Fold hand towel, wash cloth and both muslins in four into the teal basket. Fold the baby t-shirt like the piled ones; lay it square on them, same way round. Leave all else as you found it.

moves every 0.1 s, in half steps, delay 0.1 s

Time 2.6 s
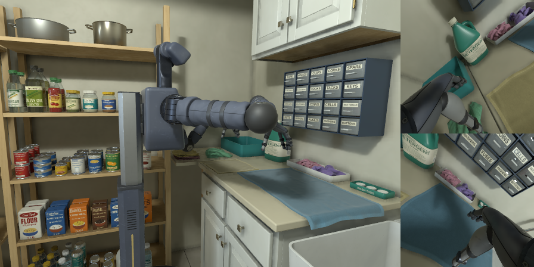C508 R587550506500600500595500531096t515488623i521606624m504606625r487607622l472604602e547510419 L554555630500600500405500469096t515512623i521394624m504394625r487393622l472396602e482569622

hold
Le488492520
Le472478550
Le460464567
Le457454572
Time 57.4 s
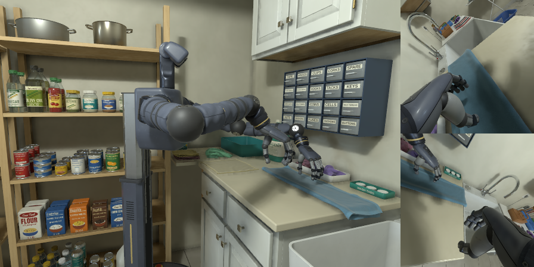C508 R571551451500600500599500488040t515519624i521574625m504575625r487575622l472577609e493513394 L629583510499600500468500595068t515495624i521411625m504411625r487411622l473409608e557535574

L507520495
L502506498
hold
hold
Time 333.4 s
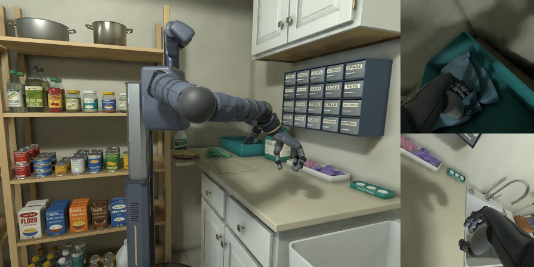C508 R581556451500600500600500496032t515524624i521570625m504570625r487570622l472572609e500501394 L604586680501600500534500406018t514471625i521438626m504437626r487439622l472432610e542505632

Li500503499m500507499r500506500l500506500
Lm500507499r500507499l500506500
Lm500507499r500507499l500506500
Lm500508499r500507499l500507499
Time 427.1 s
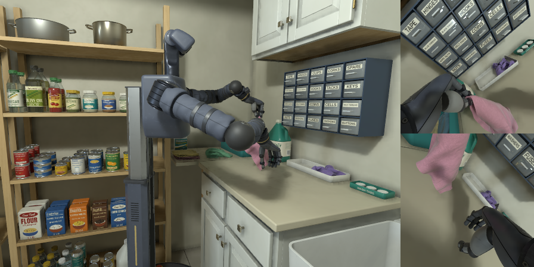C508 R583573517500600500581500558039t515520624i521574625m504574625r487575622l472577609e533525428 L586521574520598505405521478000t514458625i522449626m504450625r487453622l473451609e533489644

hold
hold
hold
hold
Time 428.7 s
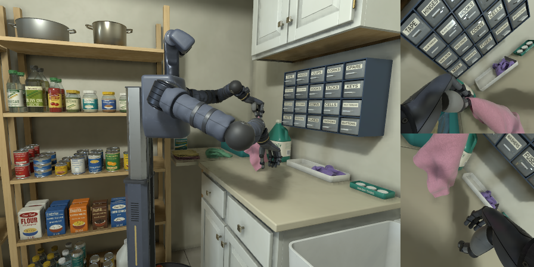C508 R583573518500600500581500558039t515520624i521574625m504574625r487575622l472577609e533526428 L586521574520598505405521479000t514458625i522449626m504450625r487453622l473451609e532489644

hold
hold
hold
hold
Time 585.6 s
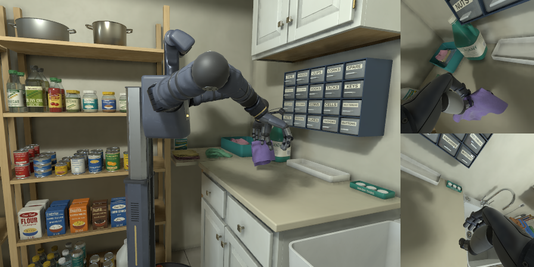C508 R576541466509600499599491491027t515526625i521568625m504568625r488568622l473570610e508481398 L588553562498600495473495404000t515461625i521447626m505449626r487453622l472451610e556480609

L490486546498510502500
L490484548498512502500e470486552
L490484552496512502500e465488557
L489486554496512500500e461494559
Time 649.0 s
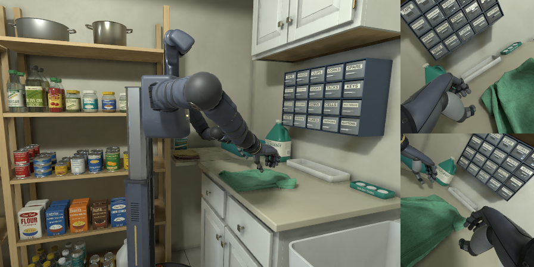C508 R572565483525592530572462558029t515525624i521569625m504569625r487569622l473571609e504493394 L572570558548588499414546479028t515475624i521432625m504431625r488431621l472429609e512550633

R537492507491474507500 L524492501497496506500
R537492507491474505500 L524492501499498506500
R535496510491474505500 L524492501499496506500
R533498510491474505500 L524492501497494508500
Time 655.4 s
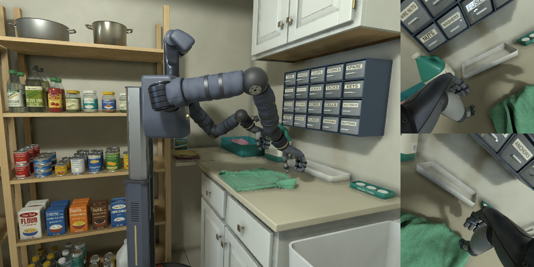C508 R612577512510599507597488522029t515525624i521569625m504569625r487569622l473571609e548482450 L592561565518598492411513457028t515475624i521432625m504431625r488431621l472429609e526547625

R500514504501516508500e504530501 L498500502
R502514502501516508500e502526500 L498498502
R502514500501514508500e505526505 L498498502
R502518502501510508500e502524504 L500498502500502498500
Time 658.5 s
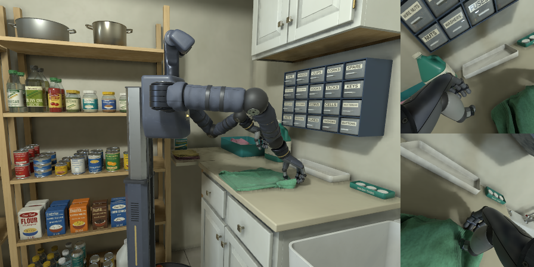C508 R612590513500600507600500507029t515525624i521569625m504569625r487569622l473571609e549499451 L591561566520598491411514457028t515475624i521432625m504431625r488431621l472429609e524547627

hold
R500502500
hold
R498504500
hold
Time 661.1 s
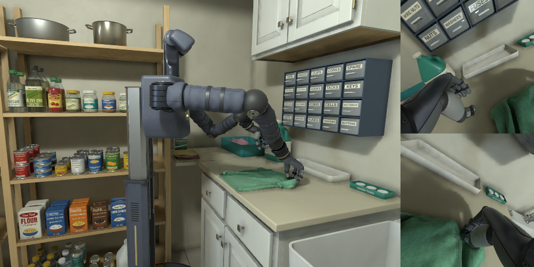C508 R612591513500600507600500507000t515539626i521547625m504549627r487547622l472549609e549500451 L591561566520598491411514457028t515475624i521432625m504431625r488431621l472429609e524547627

R500508500
hold
hold
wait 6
R501498494500500500500e497504488
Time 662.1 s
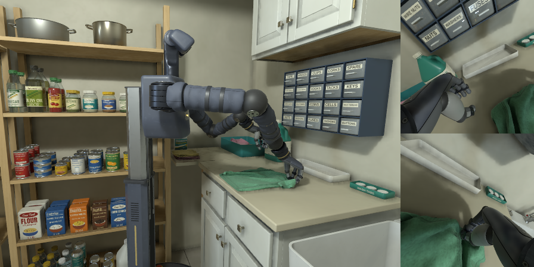C508 R612591513500600507600500506000t515540626i521548625m504550627r487547622l472549609e549500452 L591561566520598491411514457028t515475624i521432625m504431625r488431621l472429609e524547627

R502486486500500498500e493508473
R505480479500500496500e492506469
R505482477501500494500e493496473
R505490473501500494500
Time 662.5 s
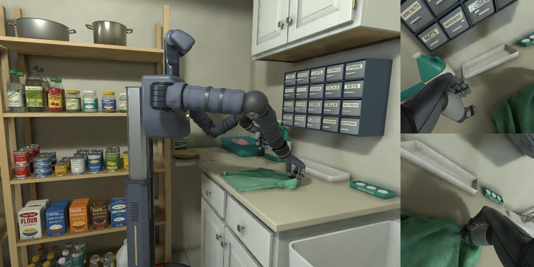C508 R613588510502600507600498506000t515541625i521549625m504550627r487547622l472549609e548501447 L591561566520598491411514457028t515475624i521432625m504431625r488431621l472429609e524547627

R508494471500502496500
R508500469500502496500
R510500467
R509500461501502496500
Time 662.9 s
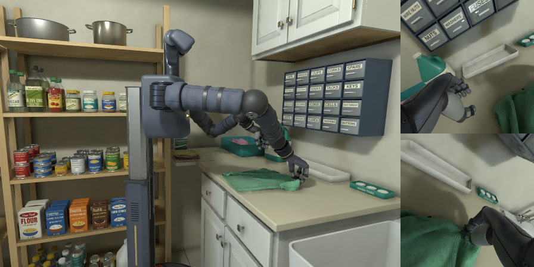C508 R615587504505600507600494506000t515541625i521549625m504550627r487547622l472549609e546500443 L591561566520598491411514457028t515475624i521432625m504431625r488431621l472429609e524546627

R511498458
R509498459500502496500e491496477
R511498458499502494500e491494479
R511500458
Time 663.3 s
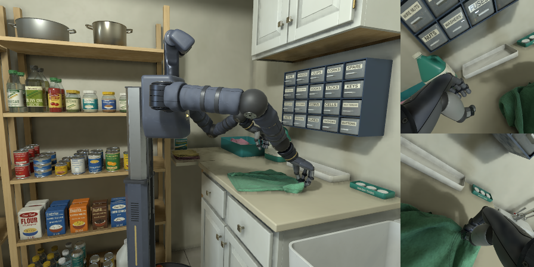C508 R617587495508599507600491504000t515541625i521549625m504550627r487547622l472549609e544500437 L591561566520598491411514457028t515475624i521432625m504431625r488431621l472429609e524547627

R513500456500500496500
R513500456500502496500
R511500458501502496500
R509500461
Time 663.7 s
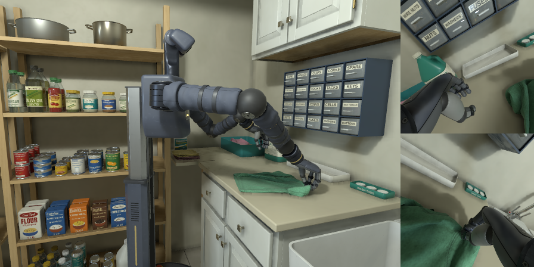C508 R620587486512599507599488503000t515541625i521549625m504550627r487547622l472549609e542500432 L591561566520598491411514457028t515475624i521432625m504431625r488431621l472429609e524546627

R508500465500500498500
R505500479
hold
hold
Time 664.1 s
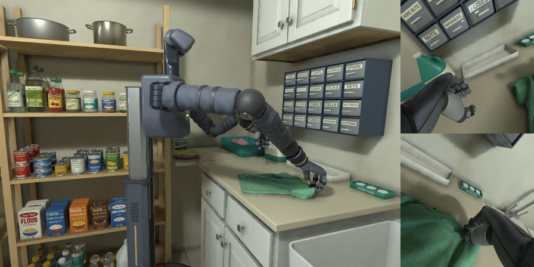C508 R621587480513599507599487503000t515541625i521549625m504550627r487547622l472549609e540501428 L591561566520598491411514457028t515475624i521432625m504431625r488431621l472429609e524546627

hold
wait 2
R500498500502500500500 L511504489498502500500
R500498500506500499500 L521506475
R500498498508498499500 L526510469500504500500
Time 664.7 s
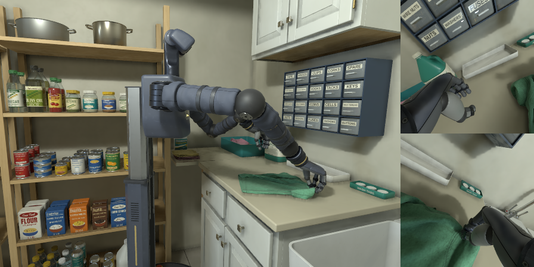C508 R621587480513599508599487503000t515541625i521549625m504550627r487547622l472549609e540501428 L592561565520598490410514458028t515475624i521432625m504431625r488431621l472429609e525547626

R500500496508498499500 L528510466500504500500
R500500496508498501500 L530512464498504502500
R500498498508498501500 L530514462498504502500
R502496498510498499500 L532516462500504500500
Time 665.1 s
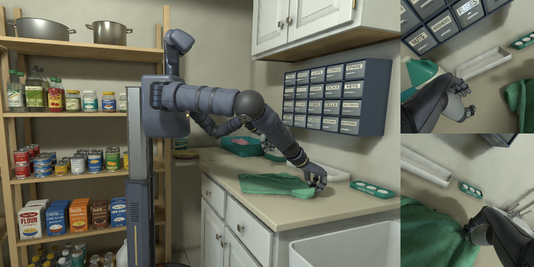C508 R621587480513598514599487504000t515541625i521549625m504550627r487547622l472549609e539502426 L598563558518598489409513460028t515475624i521432625m504431625r488431621l472429609e529548620

R500498498510498501500 L532516462500506500500
R500498498510498501500 L531518458498506500500
R502496498510496499500e497496494 L533518456498506500500
R500498498510496501500 L533520458498506502500e524496465
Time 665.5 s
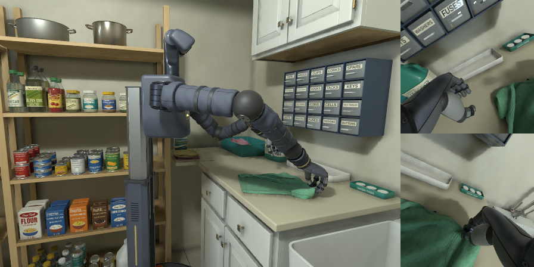C508 R622586480512597521599486504000t515541625i521549625m504550627r487547622l472549609e537502424 L605567549517598488408512464028t515475624i521432625m504431625r488431621l472429609e533549612

R500498498510498501500 L533520458
R500498498510498501500 L535520453500504504500
R500498496510498499500 L536520449501506506500
R500498498510498499500 L536520449501506508500
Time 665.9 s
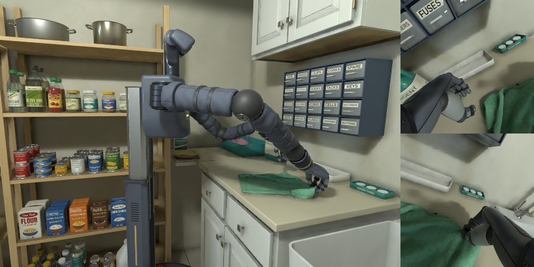C508 R621586479512595528599486505000t515541625i521549625m504550627r487547622l472549609e537502423 L613572540514598487406509467028t515475624i521432625m504431625r488431621l472429609e538548603

R500500498510498501500 L535522453501506508500
R500498498508496501500 L527524460503504506500
R500498500508496501500 L521526471503504506500
R500498500508496501500 L512530482500504504500
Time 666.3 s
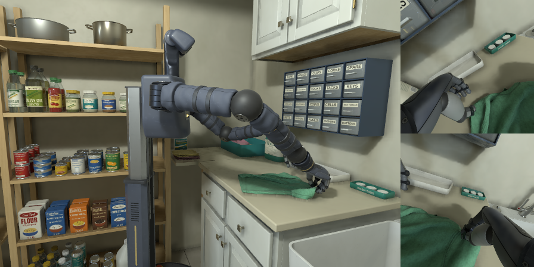C508 R622585479511593535599486506000t515541625i521549625m504550627r487547622l472549609e536502422 L620577530508599488404504471028t515475624i521432625m504431625r488431621l472429609e543546591

R500498500506496501500 L505534491499502504500
R500498500506496499500m500492496 L501540494
R500498500504496500500 L502538498498500502500
L500524500
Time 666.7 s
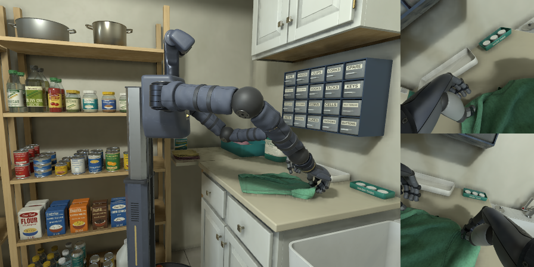C508 R622585479510591541599486509000t515541625i521549625m504550627r487547622l472549609e537500423 L621584527504599488404501473028t515475624i521432625m504431625r488431621l472429609e543547587

R500498500 L498506500500500500500
L498500500
R500498500502500500500
hold
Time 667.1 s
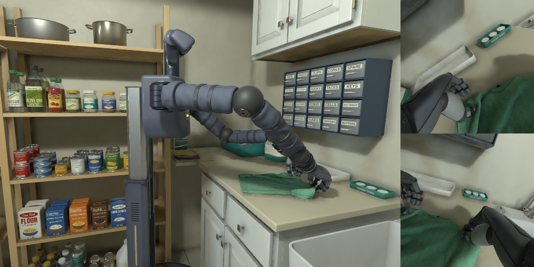C508 R622585479509591541599486510000t515541625i521549625m502550627r487547622l472549609e537499424 L621587527504599488404500473028t515475624i521432625m504431625r488431621l472429609e542548587

R500500498500500500500
hold
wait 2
L500502500
L500504500
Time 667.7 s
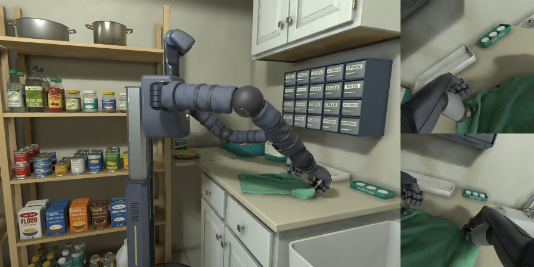C508 R622585479509590542599486509000t515541625i521549625m502550627r487547622l472549609e537499424 L621587527504599488404500473028t515475624i521432625m504431625r488431621l472429609e542548587

L500506500
L500506500
L500506498
hold
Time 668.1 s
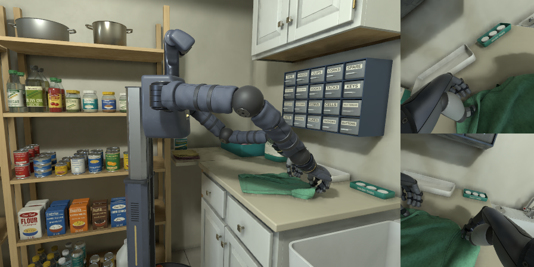C508 R622585479509590542599486509000t515541625i521549625m502550627r487547622l472549609e537499424 L621589526504599488404500473028t515475624i521432625m504431625r488431621l472429609e542548587

L500502500
L500502500
L500504500
L500504500
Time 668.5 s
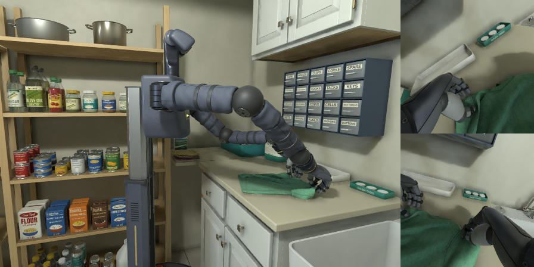C508 R622585479509590542599486509000t515541625i521549625m502550627r487547622l472549609e537499424 L621589526504599488404500473028t515475624i521432625m504431625r488431621l472429609e542548587

L500506500
hold
L500502498
hold
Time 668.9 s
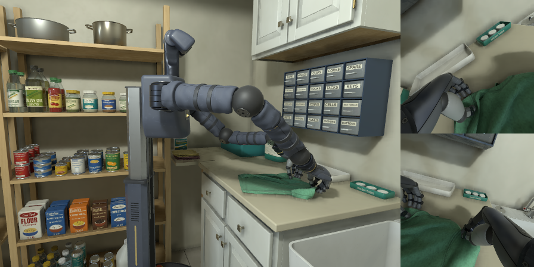C508 R622585479509590542599486509000t515541625i521549625m502550627r487547622l472549609e537499424 L621590526504599488404500473028t515475624i521432625m504431625r488431621l472429609e542549586

L500500500
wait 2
L500502500
L500506500
L500508498
L500506500
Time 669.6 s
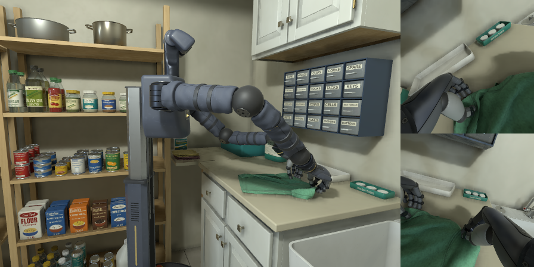C508 R622585479509590542599486509000t515541625i521549625m502550627r487547622l472549609e537499424 L621591526504599488404500473028t515475624i521432625m504431625r488431621l472429609e542549586

L500508500
hold
Lt501500501
hold
Lt501501501
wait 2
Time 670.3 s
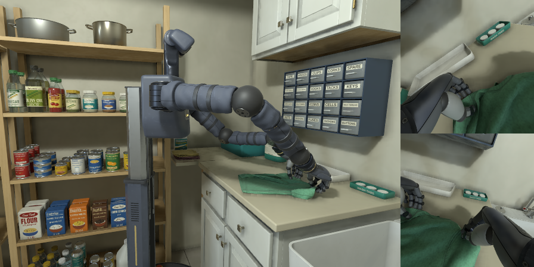C508 R621584479509590542598486509000t515541625i521549625m502550627r487547622l472549609e537499424 L621591526504599488404500473028t514475625i521432625m504431625r488431621l472429609e542549586

Lt501495500i500505500m500505500r500504500l500505500
Lt501494500
Li500505500m500505500r500504500l500505500
Lt500495500i500505500m500505500r500504500l500505500
Lt500495500i500505500m500505500r500504500l500505500
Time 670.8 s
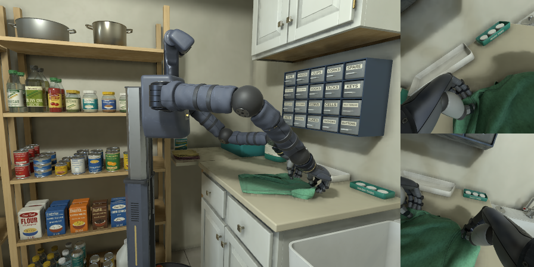C508 R621584479509590542598486509000t515541625i521549625m502550627r487547622l472549609e537499424 L621591526504599488404500473018t515470625i521437625m504437625r488435621l472435609e542549586

Lt500495500i500505500m500505500r500504500l500505500
Lt500494500i500505500m500505500r500504500l500505500
Lt500494500i500505500m500505500r500504500l500505500
Lt500494500i500506500m500505500r500504500l500505500
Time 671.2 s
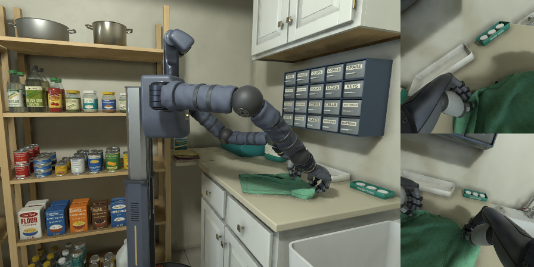C508 R621584479509590542598486509000t515541625i521549625m502550627r487547622l472549609e537499424 L621591526504599487404500473007t515465625i521443626m504443625r488440621l472441609e542549586

Lt499493499i500506500m500505500r500505500l500505500
Lt499493499i500506499m500505500r500505500l500505500
Li500507498m500506499r500505500l500506500
Lt500496499i500504499m500504500r500505500
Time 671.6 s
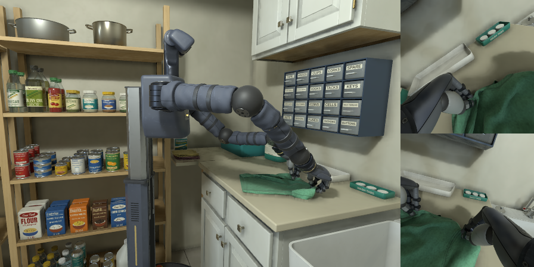C508 R621584479509590542598485509000t515541625i521549625m502550627r487547622l472549609e537499424 L621591526504599487404500473000t515462625i521448626m504448626r488446622l472448609e542549586

Lt500490497i499506498m500502499r500506500
L500508502t501484495i498509497m501503498r500505500
Lt501480493i498511496m501504497
hold
